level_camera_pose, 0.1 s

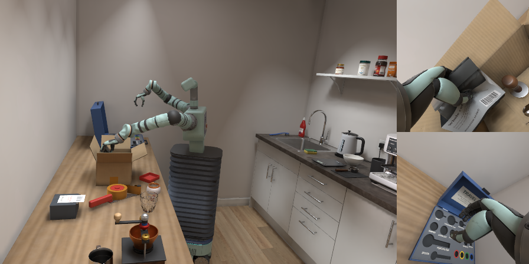R -462 336 2365, 0 100 0, -100 0 9, 34, tips 12 16 104, 18 62 105, 3 62 105. L -509 558 1665, -17 99 -4, 96 17 24, 15, tips 15 -30 104, 17 -63 104, 3 -52 106. Base. Camera 733, 2 21 98, 100 -9 0
R385584841500600500400500509034t500500500i500500500m500500500 L373640666483599496596517524015t500500500i500500500m500500500 B500500500

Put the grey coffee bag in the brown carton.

Ri501499500 L373650666483599496595517524001t499491497i500501501m500507497
